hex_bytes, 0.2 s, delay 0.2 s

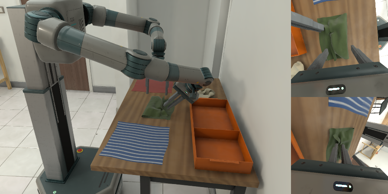R 113 573 1040, -58 74 32, -75 -65 14, 14. L 61 552 1155, -3 98 -21, -98 1 18, 96. Base. Camera 625, 0 45 89, 100 1 0

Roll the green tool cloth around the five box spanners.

80389B7F194E80E7C07128098098048008008003F6800800800
